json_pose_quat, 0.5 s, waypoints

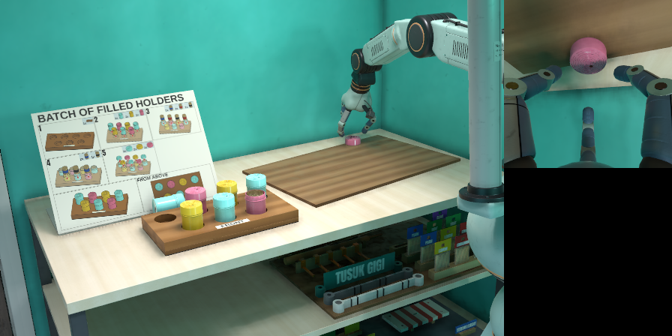R 786 -107 61, 41 -5 -91, 56 80 21, 75, tips 0 -45 147, 39 23 147, -39 23 147. Base. Camera -819 1003 602, 86 -40 -33, -44 -90 -5
{"arm": {"position": [0.786, -0.107, 0.061], "rotation": [0.208, 0.312, 0.926, 0.042], "gripper": 0.075, "thumb": [0.000, -0.045, 0.147], "index": [0.039, 0.023, 0.147], "middle": [-0.039, 0.023, 0.147]}, "base": [0.000, 0.000, 0.000]}

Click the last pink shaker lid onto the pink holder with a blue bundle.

{"arm": {"position": [0.787, -0.106, 0.033], "rotation": [0.204, 0.313, 0.927, 0.041], "gripper": 0.056, "thumb": [0.000, -0.036, 0.147], "index": [0.031, 0.018, 0.147], "middle": [-0.031, 0.018, 0.147]}}
